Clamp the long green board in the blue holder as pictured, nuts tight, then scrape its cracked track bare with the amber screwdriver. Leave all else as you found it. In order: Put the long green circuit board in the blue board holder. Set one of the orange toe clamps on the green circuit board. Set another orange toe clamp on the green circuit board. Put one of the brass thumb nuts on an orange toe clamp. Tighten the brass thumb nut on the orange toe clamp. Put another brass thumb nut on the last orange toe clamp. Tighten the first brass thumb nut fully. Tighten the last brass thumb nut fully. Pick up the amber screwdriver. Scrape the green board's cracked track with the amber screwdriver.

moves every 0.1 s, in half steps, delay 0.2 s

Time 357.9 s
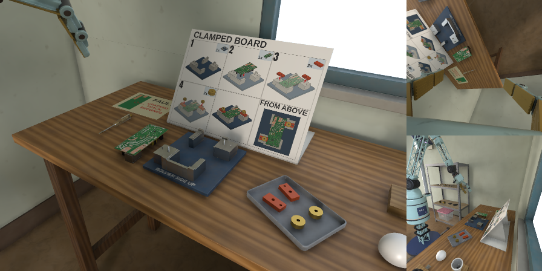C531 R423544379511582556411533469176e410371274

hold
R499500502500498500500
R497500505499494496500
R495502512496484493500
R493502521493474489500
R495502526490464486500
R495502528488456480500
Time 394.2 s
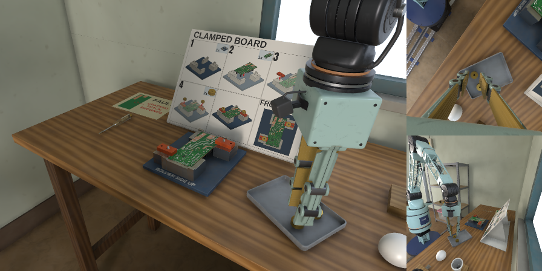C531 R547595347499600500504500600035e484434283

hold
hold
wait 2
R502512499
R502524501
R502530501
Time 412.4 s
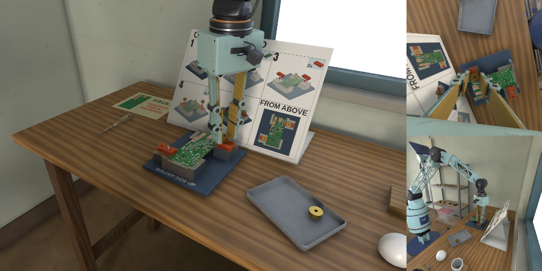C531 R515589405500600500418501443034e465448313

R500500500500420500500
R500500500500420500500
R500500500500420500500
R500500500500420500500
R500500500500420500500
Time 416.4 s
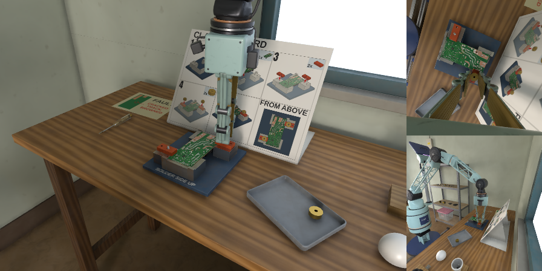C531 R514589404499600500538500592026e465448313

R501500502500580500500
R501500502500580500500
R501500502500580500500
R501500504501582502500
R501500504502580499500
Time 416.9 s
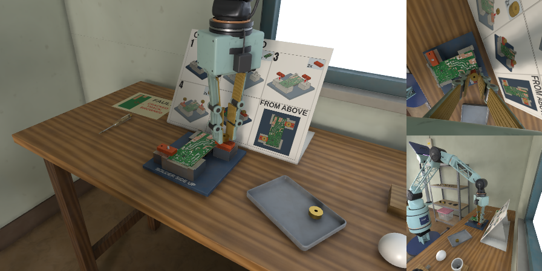C531 R514589404500600500592500540026e465448313

R501500502502580499500
R501500502502580499500
R502500501501580502500
R502500501500582500500
R501500502500582500500
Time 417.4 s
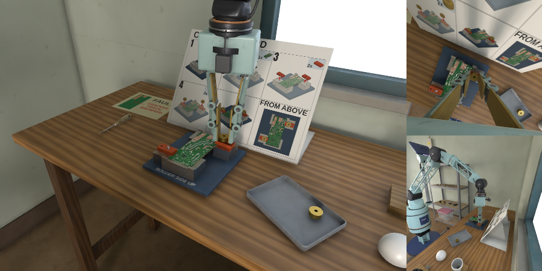C531 R514589404500600501594500465026e465447313

R501500502502580499500
R502500501502580499500
R502500501501580502500
R502500501501580502500
R502500501500580500500
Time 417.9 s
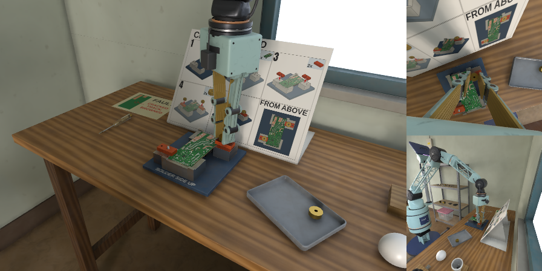C531 R514589404501600501542500409025e464447313

R502500501502580499500
R502500501502580499500
R502500501500580500500
R502500501500582500500
R502500501500580500500
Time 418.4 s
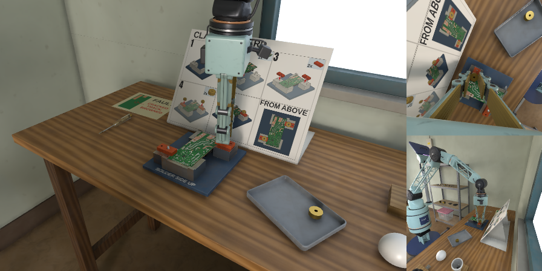C531 R514589404500600501467501405026e465448313

R502500501500580500500
R502500501500580500500
R502500501502580499500
R502500501502580499500
R502500501500582500500
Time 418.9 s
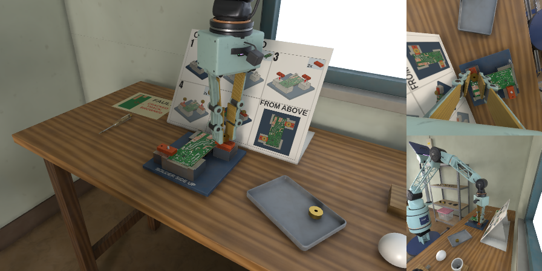C531 R514589404500600500411500455025e465448313

R502500501500580500508
R501500502500538500500
R500500500500472500500
R500500500499430498500
R500500500499418498500
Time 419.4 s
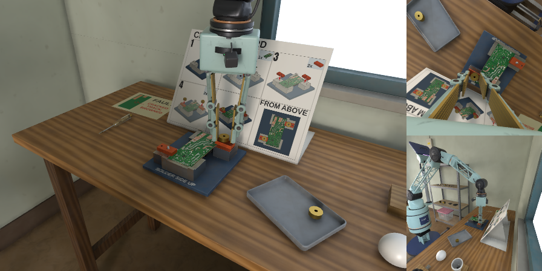C531 R514589405500600500402500518034e465448313

R500500500500418500500
R500500500500418500500
R499500498500418500500
R500500500500420500500
R502500499500420500500
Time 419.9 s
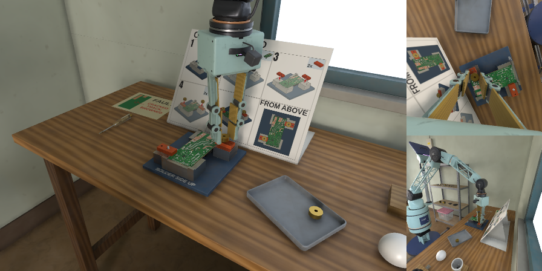C531 R514589405500600500414501448034e465448313

R500500500500420500500
R500500500500420500500
R500500500500420500500
R500500500500420500500
R500500500500420500500
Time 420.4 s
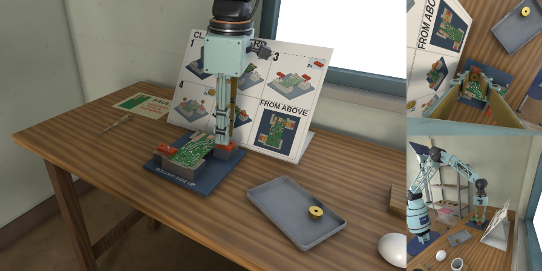C531 R514589405500600501475501403034e465448313

R500500500500420500500
R500500500500420500500
R500500500500420500500
R500500500499420498500
R500500500499420498500
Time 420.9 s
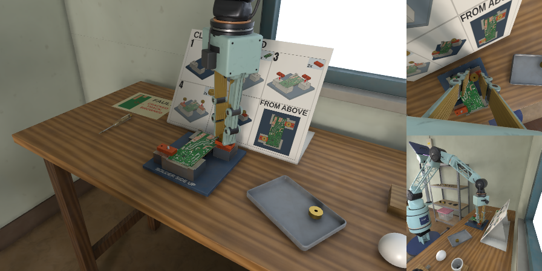C531 R514589405500600501549501413034e465448313

R498500501500420500500
R500500500500420500500
R500500500500420500500
R500500500500420500500
R500502500500420500500
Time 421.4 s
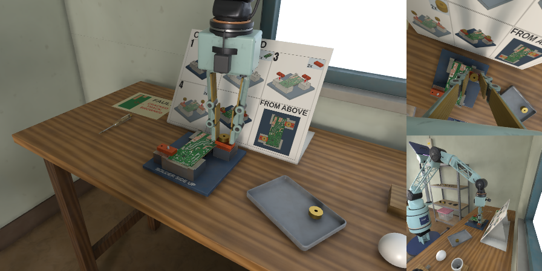C531 R514589405500600501596500472034e465448313

R500500500500420500500
R500500500500420500500
R500500500500420500500
R500500500500420500500
R500500500499420498500
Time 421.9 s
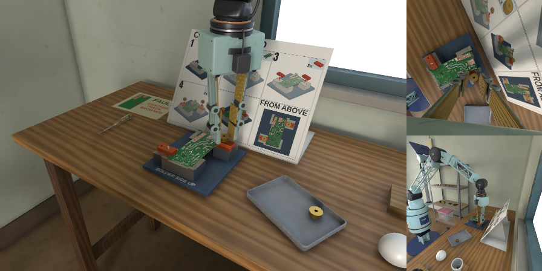C531 R514589405500600500588500547034e465448313

R500500500499420498500
R500500500500420500500
R502500499500420500500
R500500500500420500500
R500500500500420500500
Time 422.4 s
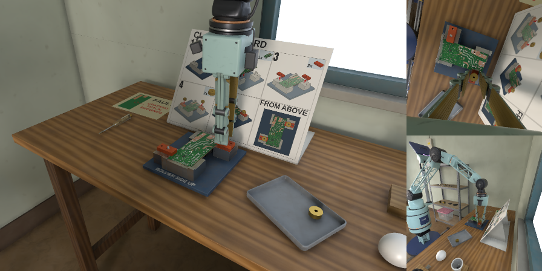C531 R514589405500600500531500595034e465448314

R500500500500420500489
R500500500500420500500
R500500500500420500500
R500500500500424500500
R500500500500450500500
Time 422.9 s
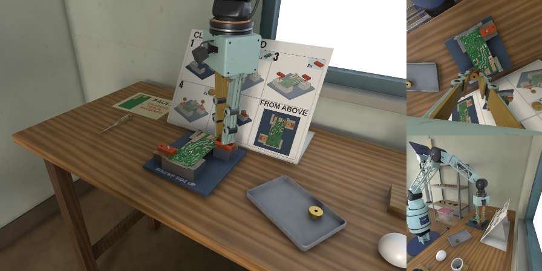C531 R514589405500600500455500589026e465448314

R500500500500482500500
hold
hold
R500500500500534500500
R500500500500568500500
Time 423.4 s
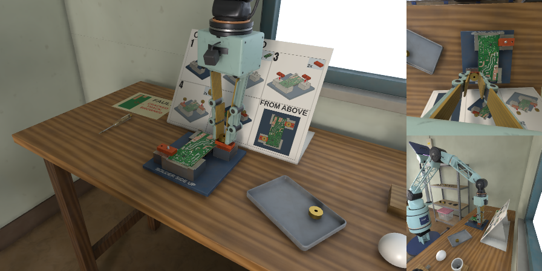C531 R514589405500600500425500567025e465448314

R500500500500582500500
R500500500500582500500
R500500500500582500500
R501500502500580500500
R501500502500580500500
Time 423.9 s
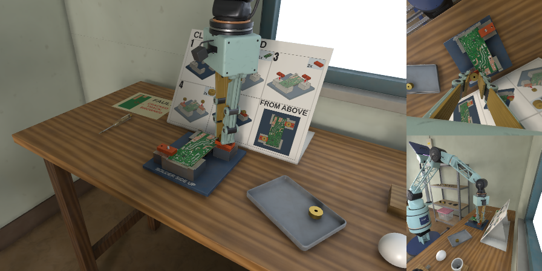C531 R514589404500600500473500596025e465448314

R501500502502580499500
R501500502502580499500
R501500502500580500500
R501500502501582502500
R501500502501580502500
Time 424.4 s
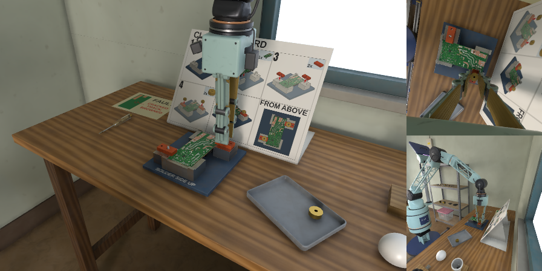C531 R514589404500600500547500588025e465448313

R501500502500580500500
R501500502500580500500
R501500504502580499500
R501500504502582499500
R501500504500582500500
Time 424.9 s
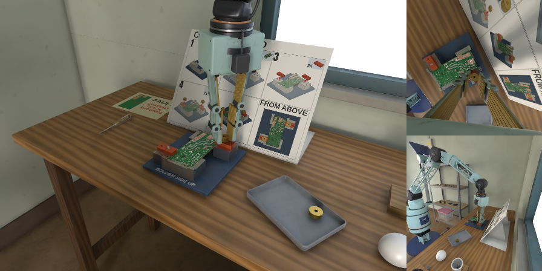C531 R514589404500600500595500530025e465448313

R501500504500580500500
R501500504502580499500
R501500504502580499500
R502500501500582500500
R500500500500582500500
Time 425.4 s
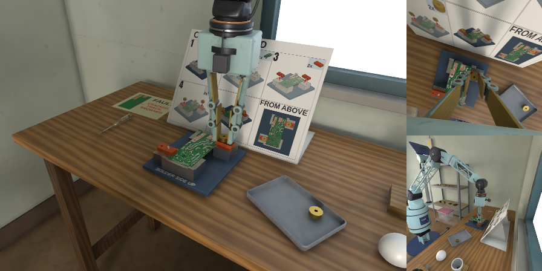C531 R514589404500600500589500455026e465448313

R500500500500580500500
R500500500500580500500
R500500500501582502500
R498500501502582501500
R500500500502582499500
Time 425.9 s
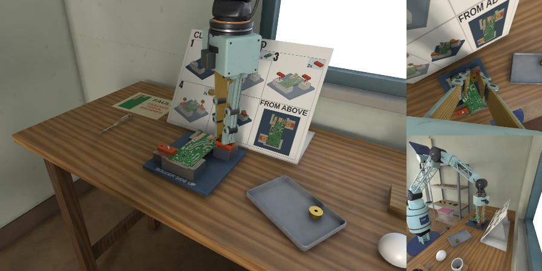C531 R515589405500600500533500406026e465448313

R501500502500580500500
R501500502500580500500
R499500502500582500500
R499500502500582500500
R501500502500580500500
